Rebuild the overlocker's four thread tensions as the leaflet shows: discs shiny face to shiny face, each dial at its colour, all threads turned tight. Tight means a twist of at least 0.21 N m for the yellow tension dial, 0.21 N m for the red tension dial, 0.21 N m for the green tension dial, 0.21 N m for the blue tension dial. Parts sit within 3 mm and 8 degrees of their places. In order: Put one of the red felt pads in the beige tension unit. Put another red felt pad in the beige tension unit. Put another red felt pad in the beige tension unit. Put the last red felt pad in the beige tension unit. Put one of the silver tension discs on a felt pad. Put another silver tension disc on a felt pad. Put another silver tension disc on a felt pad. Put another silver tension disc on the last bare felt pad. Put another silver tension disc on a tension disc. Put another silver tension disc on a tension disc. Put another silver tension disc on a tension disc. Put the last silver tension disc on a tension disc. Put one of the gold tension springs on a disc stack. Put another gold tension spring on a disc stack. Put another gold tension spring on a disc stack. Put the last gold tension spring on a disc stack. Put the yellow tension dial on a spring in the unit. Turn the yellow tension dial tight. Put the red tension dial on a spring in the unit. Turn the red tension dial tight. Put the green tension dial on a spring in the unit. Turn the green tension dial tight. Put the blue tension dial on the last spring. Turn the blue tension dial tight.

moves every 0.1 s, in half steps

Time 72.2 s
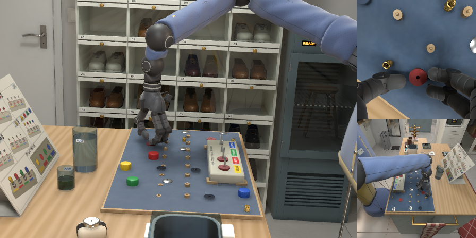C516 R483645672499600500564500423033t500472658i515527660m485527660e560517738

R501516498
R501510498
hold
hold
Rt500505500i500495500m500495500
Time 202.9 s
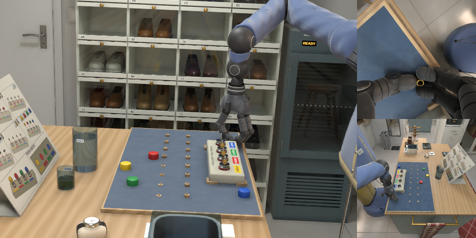C516 R554646685500600500575500434000t500489658i515509660m485510660e606531773

R495462485500502500500t500501499e498480492
R486452469500506500500e480466481
R474444449500510500500e459454468
R465442433500514500500e443446457
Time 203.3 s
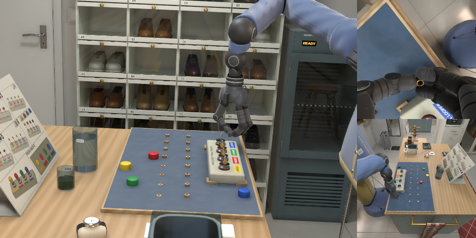C516 R551637679500600500573500431000t500488658i515509660m485510660e601523769

R460442422500516500500
R459446418500516500500
R462456422500512500500
R468468430500508500500e445466450
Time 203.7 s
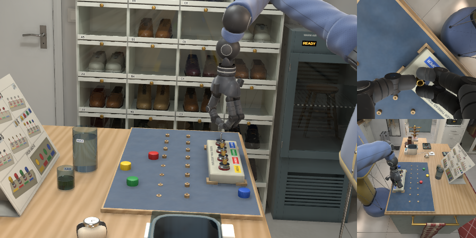C516 R542626662500600501565501424000t500488658i515509660m485510660e585511755

R477482451e465480467
R487494471498502501500e483496484
R496498487
R500498494
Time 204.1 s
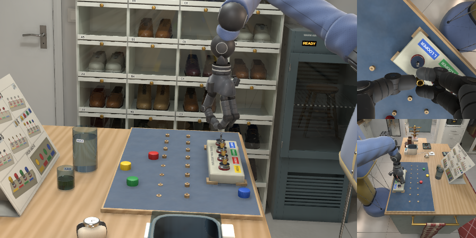C516 R538624655500600500563500422000t500488658i515509660m485510660e578507749

hold
hold
R508502506
R512506513
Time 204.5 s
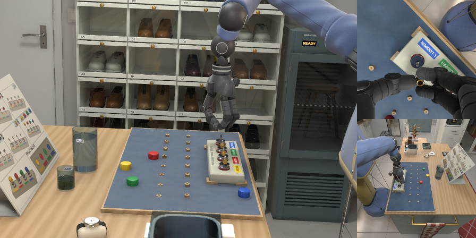C516 R539625655500600500563500422000t500488658i515509660m485510660e579508750

R515510514
R512512511
R508514506
R504512501
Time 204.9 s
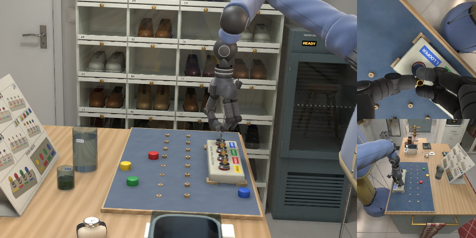C516 R541628658500600500563500422000t500488658i515509660m485510660e581511753

R503508497
R503504497
R503504497
R502504499
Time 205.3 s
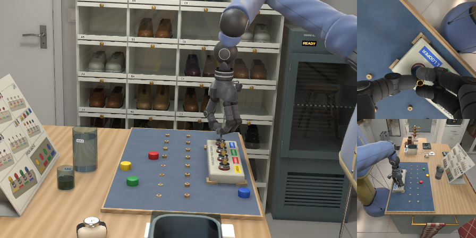C516 R541630658500600500563500422000t500488658i515509660m485510660e580512753

R502502499
R501502498
hold
hold
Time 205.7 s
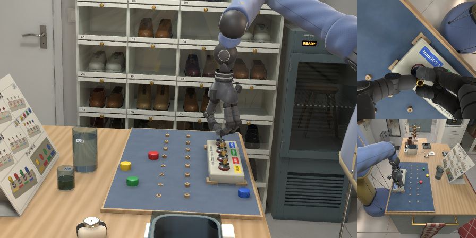C516 R541631658500600500563500422000t500488658i515509660m485510660e580512753

hold
R502502499
R502506499
R501510498
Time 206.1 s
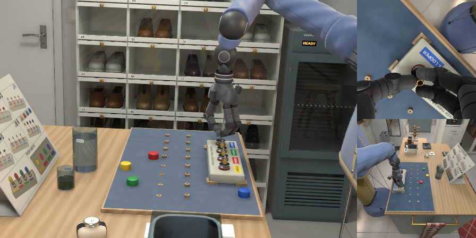C516 R541632658500600500563500422000t500488658i515509660m485510660e580513753

R503514497
R503514497
R501510498e498508501
R501506498t500499500i500501500m500501500e501502502
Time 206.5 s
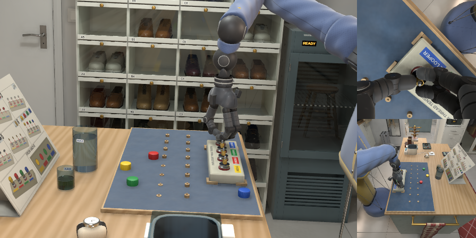C516 R541635658500600500563500422000t500488658i515509660m485510660e578515752

R501502498t500495500i500506500m500505500
Rt500492501i500509500m500508500
Rt500493500i500509500m500508500
hold
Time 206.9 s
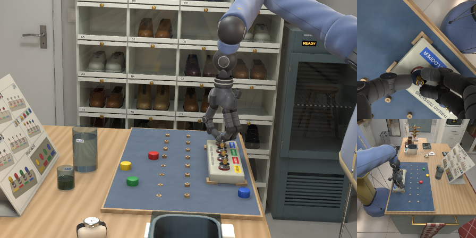C516 R541636658500600500563500422013t500481659i515517660m485517660e578514752

hold
R503488497
R503474497
R501456498
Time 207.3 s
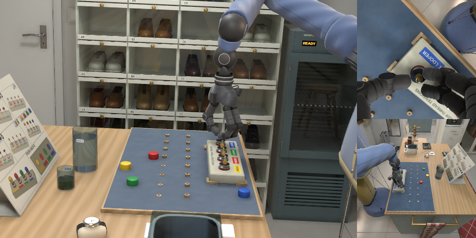C516 R541632658500600500563500422016t500480658i515519660m485519660e579513752

R501444498
R502442499e526470503
R501446498e526458496
R501458498e524460495
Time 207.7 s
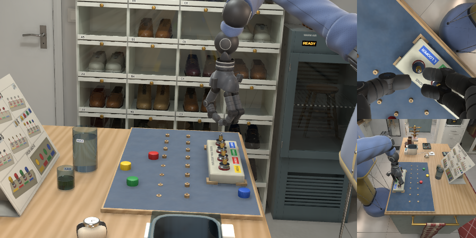C516 R541621658499600500563500422016t500480658i515519660m485519660e584506752

R501474498e517470495
R501488498
hold
hold
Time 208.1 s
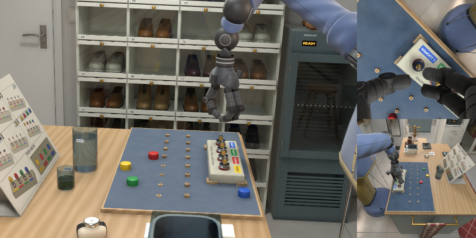C516 R541619658500600500563500422016t500480658i515519660m485519660e586501751

Rt500497503i500503502m500503502
Rt500486512i500518513m500518513
Rt500459521i500544520m500544520
Rt500440517i500559516m500559516
